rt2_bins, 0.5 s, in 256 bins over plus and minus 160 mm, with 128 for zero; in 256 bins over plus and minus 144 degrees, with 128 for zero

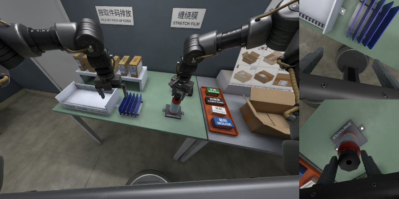R 541 -193 163, 0 0 -100, 66 75 0, 51. L 513 168 212, 0 0 -100, 0 -100 0, 110. Base. Camera 129 -4 597, 67 -3 -74, -5 -100 0

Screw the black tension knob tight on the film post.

0 128 128 128 128 128 133 188 128 128 128 128 128 128 0 128 128 128
